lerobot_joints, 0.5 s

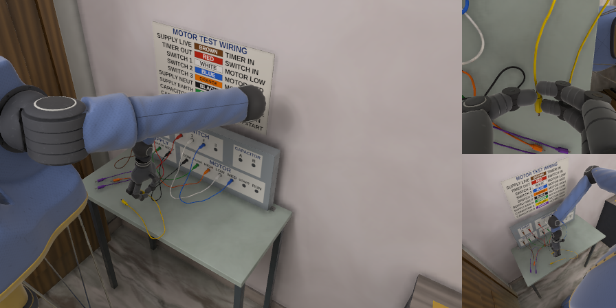R joints 80 32 -119 119 -57 -25 11, 524 -82 51, 2 10 -99, -95 32 1, 1, tips 0 -14 159, 15 5 160, -15 14 161. Torso joints 910. Camera -417 -861 1178, 73 30 -61, 41 -91 3
{"j1.pos": 79.7, "j2.pos": 31.8, "j3.pos": -118.5, "j4.pos": 119.5, "j5.pos": -57.4, "j6.pos": -24.7, "j7.pos": 10.7, "grip.pos": 1, "thumb_x.pos": 0.0, "thumb_y.pos": -14.3, "thumb_z.pos": 158.6, "index_x.pos": 15.2, "index_y.pos": 5.1, "index_z.pos": 160.0, "middle_x.pos": -15.2, "middle_y.pos": 13.9, "middle_z.pos": 160.8, "t1.pos": 910.3}

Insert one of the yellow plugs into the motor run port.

{"j1.pos": 84.8, "j2.pos": 42.7, "j3.pos": -118.2, "j4.pos": 128.5, "j5.pos": -60.3, "j6.pos": -24.7, "j7.pos": 24.3, "grip.pos": 0, "thumb_x.pos": 0.0, "thumb_y.pos": -2.7, "thumb_z.pos": 152.2, "index_x.pos": 15.2, "index_y.pos": -3.9, "index_z.pos": 154.9, "middle_x.pos": -15.2, "middle_y.pos": 3.3, "middle_z.pos": 155.3, "t1.pos": 909.8}
